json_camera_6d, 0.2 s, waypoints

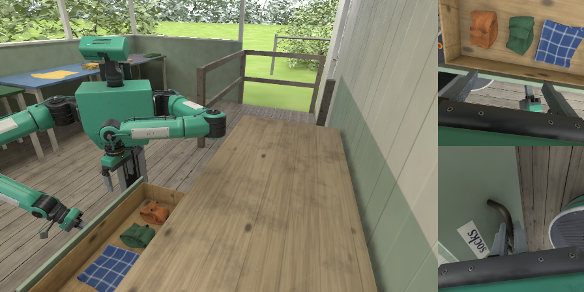R -531 358 1019, 75 58 31, -65 55 53, 10. L -384 131 952, -3 88 47, -33 44 -84, 110. Base. Camera 1493, 3 -88 -47
{"right": {"position": [-0.531, 0.358, 1.019], "rotation": [-0.135, 0.599, -0.789, -0.646, 0.551, 0.528], "gripper": 0.010}, "left": {"position": [-0.384, 0.131, 0.952], "rotation": [0.944, 0.182, -0.277, -0.330, 0.438, -0.836], "gripper": 0.110}, "base": [0.000, 0.000, 0.000]}

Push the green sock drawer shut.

{"right": {"position": [-0.526, 0.359, 1.014], "rotation": [-0.142, 0.599, -0.788, -0.645, 0.548, 0.532], "gripper": 0.000}, "left": {"position": [-0.385, 0.131, 0.952], "rotation": [0.943, 0.182, -0.277, -0.330, 0.439, -0.835], "gripper": 0.110}, "base": [0.000, 0.000, 0.000]}
